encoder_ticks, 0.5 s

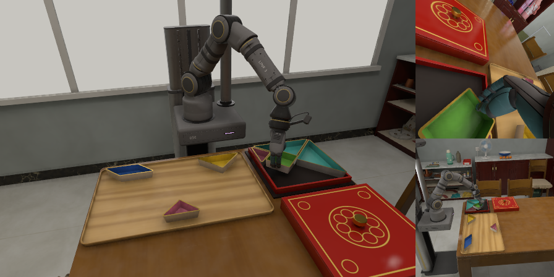R joints -39 30 -8 102 -29 44 93, 466 195 846, -16 14 -98, 76 -62 -21, 0, tips 13 33 104, 19 44 105, 5 42 105. Torso joints 503. Base. Camera 1102 -145 1324, -87 15 -48, 19 98 -4
1600,2389,1960,3211,1714,2543,3105,0,13,33,104,19,44,105,5,42,105,503,0,0,2048

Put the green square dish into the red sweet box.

1590,2393,1954,3237,1704,2518,3129,0,14,60,90,17,33,100,4,27,95,503,0,0,2048
